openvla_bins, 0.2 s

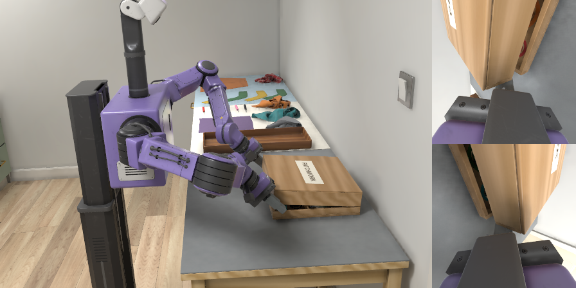R 205 201 1507, 75 63 22, 66 -71 -24, 0. L 197 89 1821, 74 61 27, -67 71 23, 0. Base. Camera 762, -5 -94 -34

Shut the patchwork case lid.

128 131 128 128 128 128 0 128 131 130 128 128 128 0 128 128 128
